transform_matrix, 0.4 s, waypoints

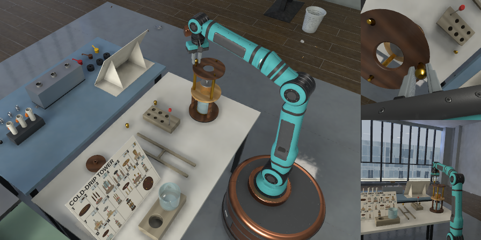R 679 -44 389, 0 0 -100, 59 80 0, 21. Base. Camera 39 1045 1340, 37 -55 -75, -82 -58 2
matrix: -0.804 0.594 0.000 0.679 0.594 0.804 -0.004 -0.044 -0.003 -0.003 -1.000 0.389; gripper: 0.021
base: 0.000 0.000 0.000

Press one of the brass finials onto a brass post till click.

matrix: -0.804 0.595 0.010 0.679 0.595 0.804 -0.006 -0.045 -0.012 0.001 -1.000 0.377; gripper: 0.010
